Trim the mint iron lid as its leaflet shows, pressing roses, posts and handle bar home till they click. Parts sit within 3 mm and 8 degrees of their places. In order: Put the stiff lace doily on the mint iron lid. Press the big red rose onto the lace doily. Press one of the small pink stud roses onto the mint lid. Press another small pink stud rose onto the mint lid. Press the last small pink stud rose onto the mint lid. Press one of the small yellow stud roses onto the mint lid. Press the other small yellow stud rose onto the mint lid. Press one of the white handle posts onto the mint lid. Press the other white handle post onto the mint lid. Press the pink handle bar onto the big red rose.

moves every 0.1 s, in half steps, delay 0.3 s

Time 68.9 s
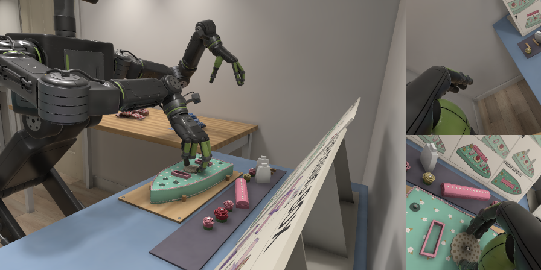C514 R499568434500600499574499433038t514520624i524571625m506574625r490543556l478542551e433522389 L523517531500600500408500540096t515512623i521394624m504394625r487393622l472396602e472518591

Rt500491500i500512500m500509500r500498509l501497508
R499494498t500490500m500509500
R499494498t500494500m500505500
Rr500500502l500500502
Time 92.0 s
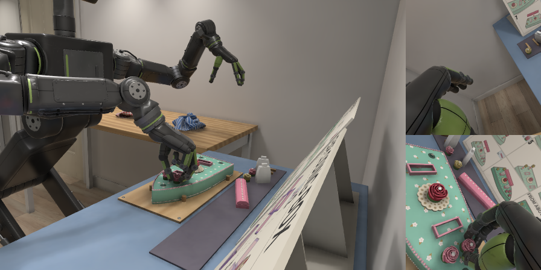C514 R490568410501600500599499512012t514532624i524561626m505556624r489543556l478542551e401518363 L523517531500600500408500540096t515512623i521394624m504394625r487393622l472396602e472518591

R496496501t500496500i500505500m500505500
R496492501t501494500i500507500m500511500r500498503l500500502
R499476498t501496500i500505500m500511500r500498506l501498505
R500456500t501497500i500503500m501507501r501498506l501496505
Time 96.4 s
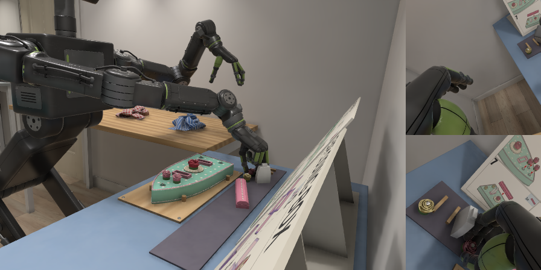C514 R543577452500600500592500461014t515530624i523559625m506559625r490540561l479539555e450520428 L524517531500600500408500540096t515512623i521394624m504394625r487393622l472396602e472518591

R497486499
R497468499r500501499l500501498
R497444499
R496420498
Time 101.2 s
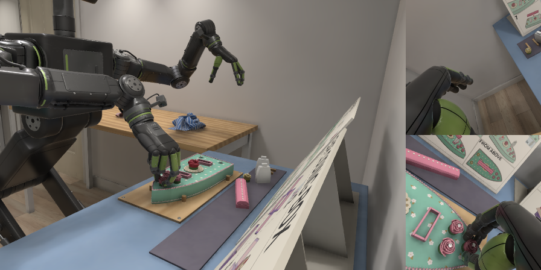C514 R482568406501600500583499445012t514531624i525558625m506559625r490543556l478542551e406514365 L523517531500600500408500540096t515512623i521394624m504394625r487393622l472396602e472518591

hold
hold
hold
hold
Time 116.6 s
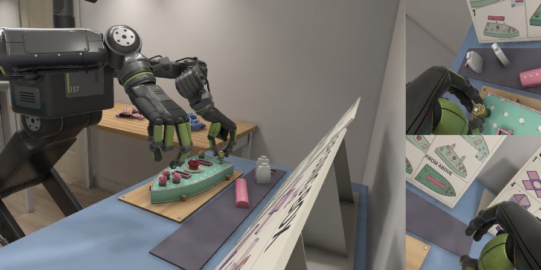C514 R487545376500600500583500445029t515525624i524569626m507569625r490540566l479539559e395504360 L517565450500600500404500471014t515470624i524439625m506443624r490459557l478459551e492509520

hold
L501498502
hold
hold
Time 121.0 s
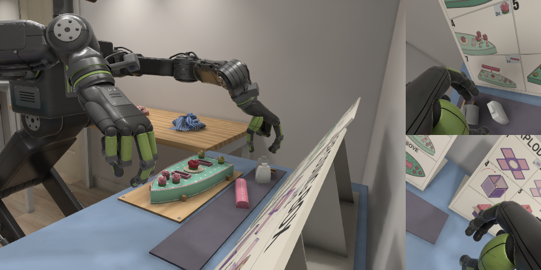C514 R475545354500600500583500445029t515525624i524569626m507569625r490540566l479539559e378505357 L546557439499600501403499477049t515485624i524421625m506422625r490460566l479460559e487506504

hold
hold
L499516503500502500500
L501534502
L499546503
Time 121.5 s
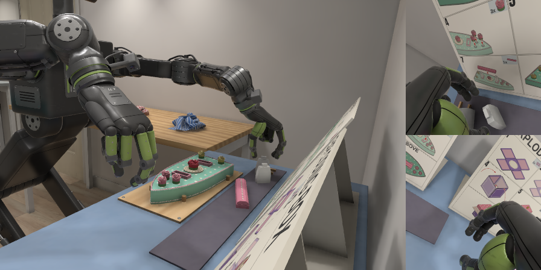C514 R475545354500600500583500445029t515525624i524569626m507569625r490540566l479539559e378505357 L547560438500600500403500477049t515485624i524421625m506422625r490460566l479461560e485509501

L499548503499502498500t500495500i500505500m500504500
L499538503
L498522504i500505500m500504500
L497508502t500496500i500505500m500504500
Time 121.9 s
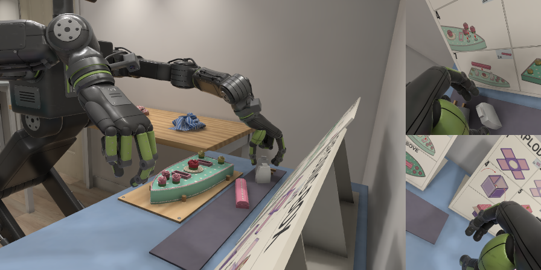C514 R475545354500600500583500445029t515525624i524569626m507569625r490540566l479539559e378505357 L548567438500600500402500478049t515485624i524421625m506422625r490460566l479461560e485512501

Li500505500
Lt500502500i500499500m500504500
Li500499500m500504501
hold
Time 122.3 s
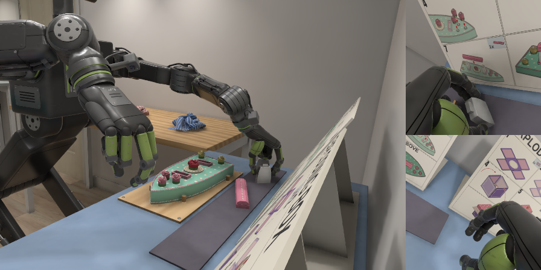C514 R475545354500600500583500445029t515525624i524569626m507569625r490540566l479539559e378505357 L548573438500600500402500479039t515480624i524427625m506427625r490460566l479461560e484516500

Lt501496500i500502500m500500499
Lt501487498i499507499m500503498r500499498l500499498
Lt500496500i500505500m500505500r500500501l501500500
L498496504t500502500i500501500m500503501r500500501
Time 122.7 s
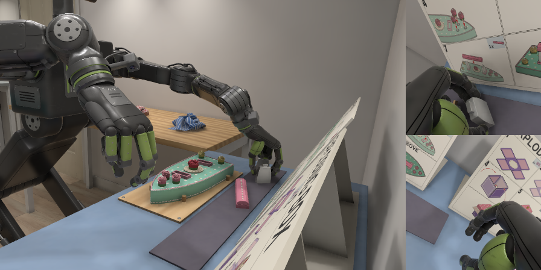C514 R475545354500600500583500445029t515525624i524569626m507569625r490540566l479539559e378505357 L548573438500600500402500479038t515482624i524427625m506431625r490460566l479461560e484516500

Lm500503501l500500501
Lm500504500
Lm500505500
Lm500505500
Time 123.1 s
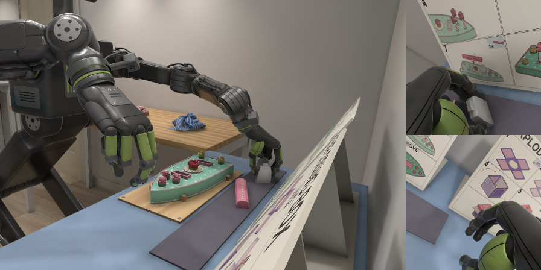C514 R475545354500600500583500445029t515525624i524569626m507569625r490540566l479539559e378505357 L548573438500600500402500479033t514480624i524428626m506435625r490460566l479461559e484516501

Lm500505500
L498488504m500505500
L498474504m500505500
L498452504m500505500
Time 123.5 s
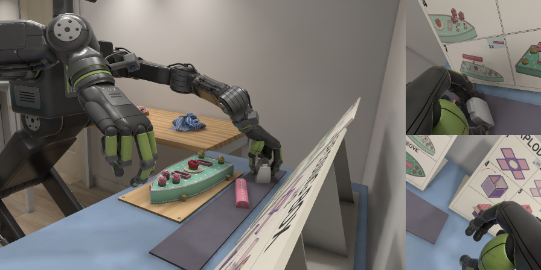C514 R475545354500600500583500445029t515525624i524569626m507569625r490540566l479539559e378505357 L548573438500600500402500479033t515482624i524428626m506440625r490460566l478461560e484516501

L499428503m500505500e504458499
L482426498498506501500t501492499i499504499m500502498r500500499l501500499
L451442487498516501500t501485498i499507499m500504497r500500497l501500497
L427464481498522501500
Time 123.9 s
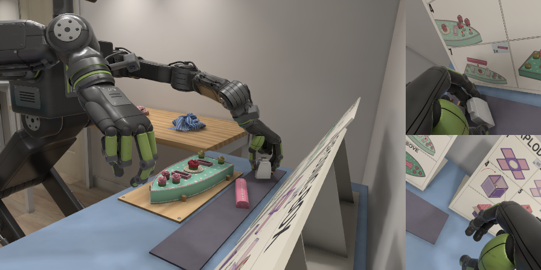C514 R475545354500600500583500445029t515525624i524569626m507569625r490540566l479539559e378505357 L548568438501600500402501479030t515482624i524428626m506446625r490460566l478461560e485513502

L415486477498528501500t501486497i499509498m499503498r500500497l501500497
L410496476498532501500t502485497i499513497m499503498r500500497l501500497
L411498474499532503500t503483496i498515496m499503498r500500497
L411498474499532503500t503482495m500504498r500500497l500500498
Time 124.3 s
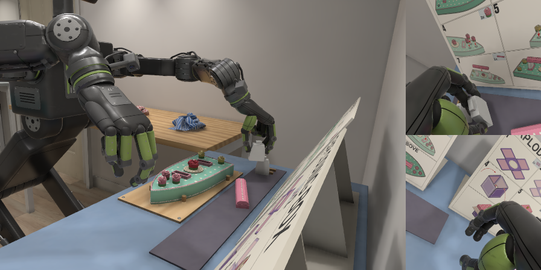C514 R475545354500600501583500445029t515525624i524569626m507569625r490540566l479539559e378506357 L538555436500600499401500489024t514477624i524428626m506450623r490460564l479461557e488506508

L411500474498534501500t504481495i498516496r500500497l500500498e502494506
L413500476498534501500t504478493i498519495m500505498l500500498e501498502
L411498474498532501500t504477494i498521495r500499498l500499498e498504494
L411500474498530501500e496502491
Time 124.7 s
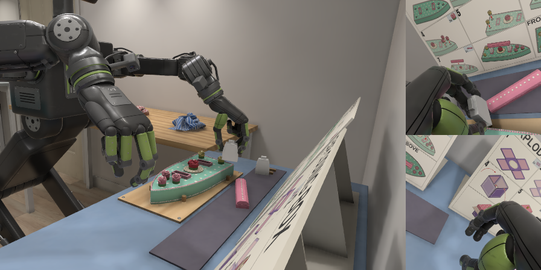C514 R475545354500600500583500445029t515525624i524569626m507569625r490540566l479539559e378506357 L519555430499600499401499513020t514476624i524427626m505453621r490460560l479461554e490506512

L415506477498526501500e495506482
L436512482499518503500t506478494i496522494m500501501r499499499l500499499e495508484
L466522491
L488522500498502501500
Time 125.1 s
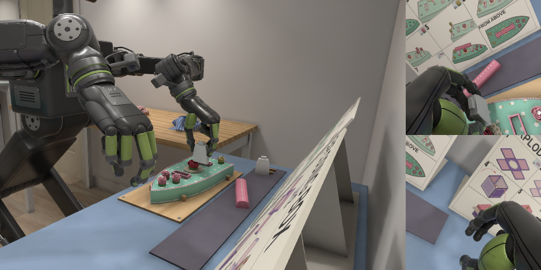C514 R475545354500600500583500445029t515525624i524569626m507569625r490540566l479539559e378505357 L499556424499600498407500537017t513474624i526427626m505457619r491460558l479460552e490505512

L497512502t506478493i496523494r500499499l500499499
hold
hold
hold
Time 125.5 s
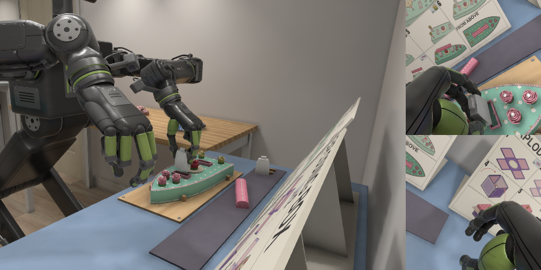C514 R475545354500600501583500445029t515525624i524569626m507569625r490540566l479539559e378505357 L490560421498600497411499545017t514474624i525427626m505458621r490459557l478459551e489508510

L499500503497496499500
L498504504490490499500
L497508507487486502500
L497508507491490501500
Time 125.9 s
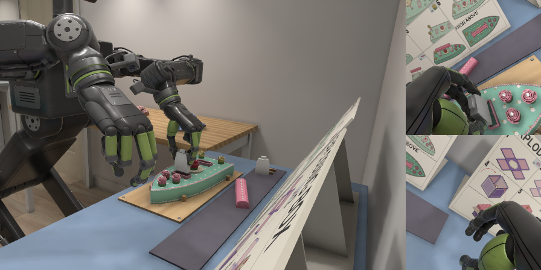C514 R475545354500600500583500445029t515525624i524569626m507569625r490540566l479539559e378505357 L490560421498600497411499545017t515474624i525426626m505458621r490458556l478458551e489508510

L498508504
L498510501
L498510501
L498510501
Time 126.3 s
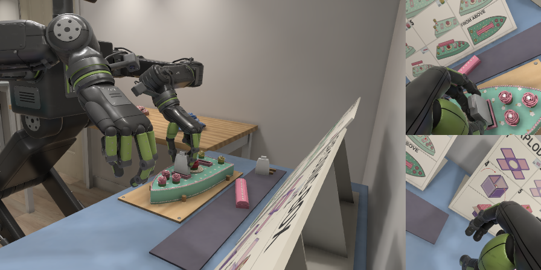C514 R475545354500600500583500445029t515525624i524569626m507569625r490540566l479539559e378505357 L490562421498599490407502538017t515474624i525426626m505458621r490458556l478458551e489511511

L499510503t506479494m500501499r500499500
L499514503
L499518503
L499522503
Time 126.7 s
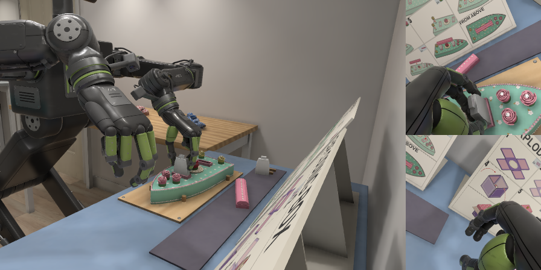C514 R475545354500600500583500445029t515525624i524569626m507569625r490540566l479539559e378505357 L490564421498599490407502538017t515474624i525426626m505458620r490458556l478458551e489512511

L501524504
L501528504t502476493i497519496
L501498502
hold
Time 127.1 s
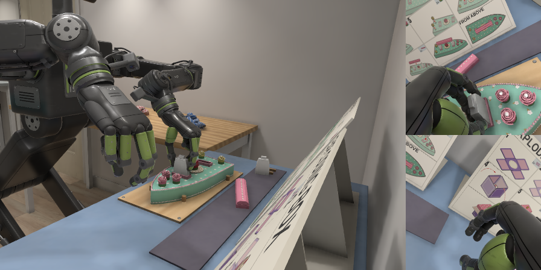C514 R475544354500600500583500445029t515525624i524569626m507569625r490540566l479539559e378505357 L490565421498599489407503538017t515474624i525427626m505459620r490457556l478458550e489513511

L501502502500500500500
hold
hold
L499502503
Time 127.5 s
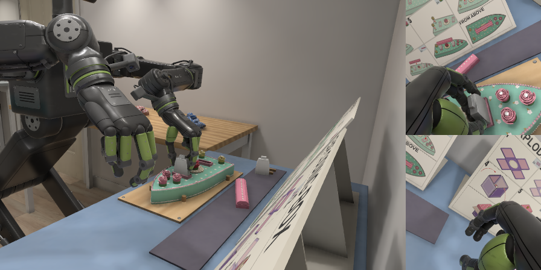C514 R475545354500600501583500445029t515525624i524569626m507569625r490540566l479539559e378505357 L490564421498599490407502538016t514474624i524426627m505459619r490457556l478458550e489513511

Lt502488497i499510498
L501500504t501500500i500501500
Lt500502500i500498500m500498500
L499498503t500504500i499496500m501495500
L499496503t500509500i499491499m502481503r500501502l500501501
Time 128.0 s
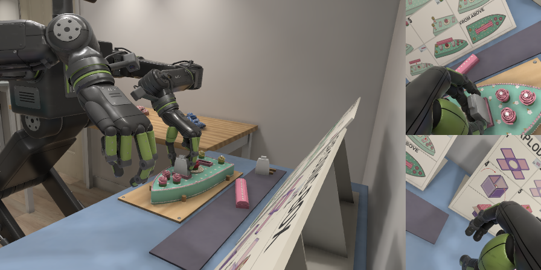C514 R475545354500600500583500445029t515525624i524569626m507569625r490540566l479539559e378505357 L490564421498599489407502538017t514474624i525425627m505459620r490457556l478458550e489513511

Lt500514500i499490499m502473505r500502504l501502505
L498484504t500507500i500497499m501477504r500501503l500501504
L497466502t500501500i500505499m499482502r500501506l501502504
L506448506t501498500m499488501r500501505l500501504
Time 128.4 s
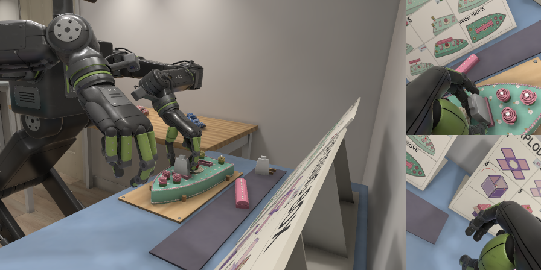C514 R475545354500600500583500445029t515525624i524569626m507569625r490540566l479539559e378505357 L490564421498599489407502538033t514481624i524419626m507447621r490458557l478459551e489513511

L522430515i500503500m499492501r500501505l501501504
Re500500500 L545436528503498501500l500500503e509462528
L569460543503496501500e511470538
L586482551504494499500r500500501
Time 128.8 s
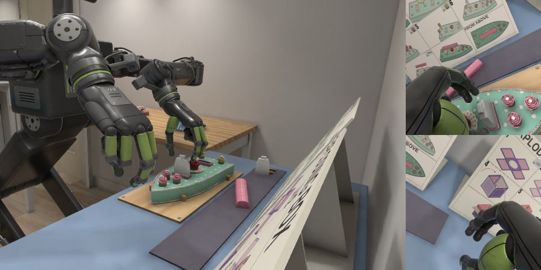C514 R475545354500600500583500445029t515525624i524569626m507569625r490540566l479539559e378505357 L491556422498599490407502538048t515485624i524421625m507424625r490460564l479461557e490510512

L590494553504494499500
L590496553504494499500
L588500554504492499500
L589498552504492499500
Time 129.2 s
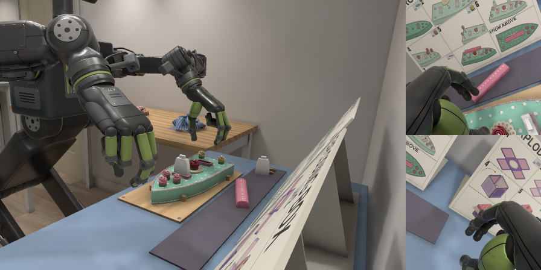C514 R475545354500600500583500445029t515525624i524569626m507569625r490540566l479539559e378506357 L507549431498600493406501535049t515485624i524421625m506421625r490460566l478461559e492504520

L589498552506494498500e502494525
L588500554506494498500
L588502554503494498500
L581516550503494498500
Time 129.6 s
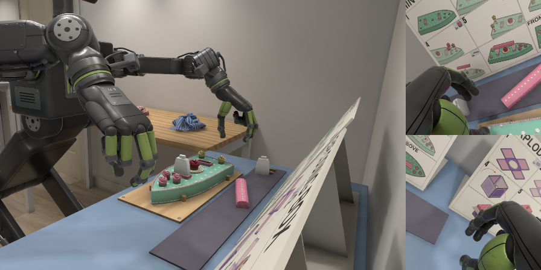C514 R475545354500600500583500445029t515525624i524569626m507569625r490540566l479539559e378506357 L527549442498600496404500530049t515485624i524421625m506421625r490460566l478461559e493505528

L569534543503494498500
L546548530
L520546513
L503530505
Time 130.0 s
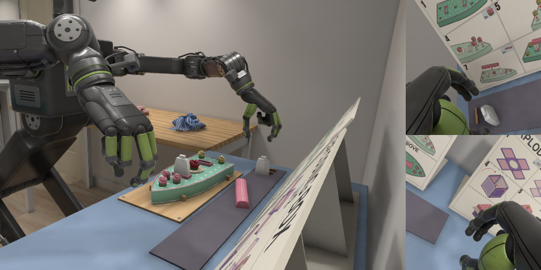C514 R475545354500600500583500445029t515525624i524569626m507569625r490540566l479539559e378505357 L546552453499600500403499525049t515485624i524421625m506421625r490460566l478461559e494505532

L497512502
L497500502500500500500
hold
hold
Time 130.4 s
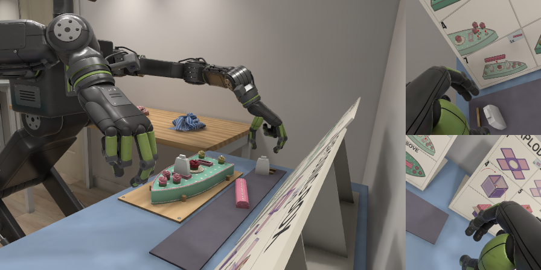C514 R475545354500600500583500445029t515525624i524569626m507569625r490540566l479539559e378505357 L551560455500600501403499524049t515485624i524421625m506421625r490460566l478461559e494510532

L500514500
L500534500499500498500
L501546502e497518499
L499548503t500495500i500505500m500505500
L499536503
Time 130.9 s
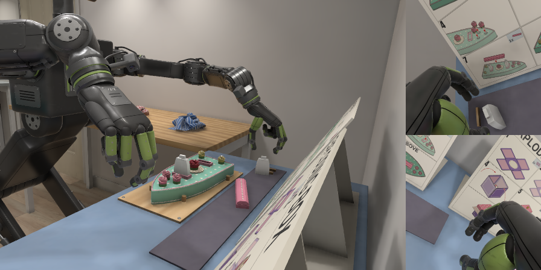C514 R475545354500600500583500445029t515525624i524569626m507569625r490540566l479539559e378505357 L551562455499600501403499525049t515485624i524421625m506421625r490460566l478461559e493511532

L498520501i500505500m500505500
L497508502t500496500i500505500m500505500
Li500505500m500505500
L499498503t500497500i500505500m500505500
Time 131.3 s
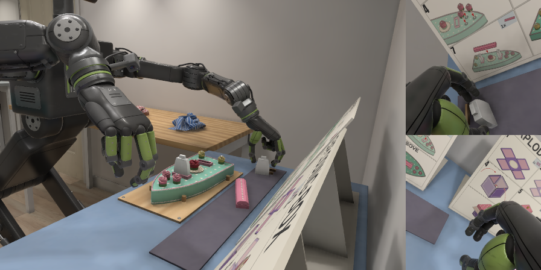C514 R475545354500600500583500445029t515525624i524569626m507569625r490540566l479539559e378505357 L551572455500600500403500525042t515482624i524424625m506425625r490460566l478461559e493515531

Lt500501500i500499500m500505500
Li500499500m500505500
Lt500501500m500505500
L499496503m500505500
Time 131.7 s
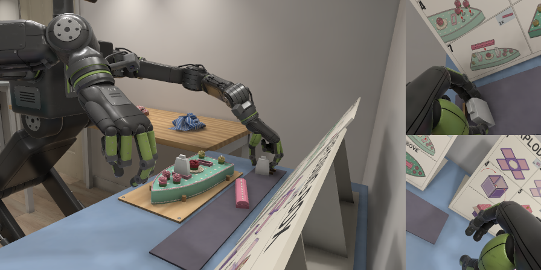C514 R475545354500600500583500445029t515525624i524569626m507569625r490540566l479539559e378505357 L551573455500600500403500525036t515480624i524428626m506431625r490460566l478461559e493516531

L499480503m500505500
L498458501m500505500
L494430502500502500500m500505500
L486414500500504500500m500505500
